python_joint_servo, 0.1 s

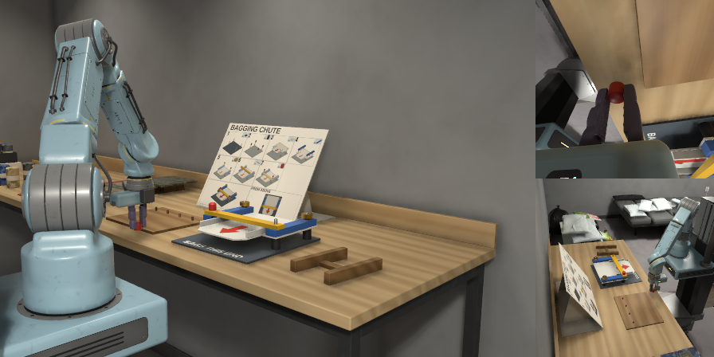R joints -57 44 -19 103 11 42 104, 431 360 34, 0 0 -100, 100 1 0, 18. Torso joints 487. Base. Camera -348 -861 379, 71 69 -16, 70 -71 1
arm.servo_j([-0.996, 0.768, -0.324, 1.800, 0.190, 0.739, 1.814])
arm.gripper.move(0.018)
torso.move(0.487)
base.move(0.000, 0.000, 0.000)

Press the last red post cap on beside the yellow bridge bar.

arm.servo_j([-0.943, 0.702, -0.340, 1.837, 0.156, 0.771, 1.753])
arm.gripper.move(0.000)
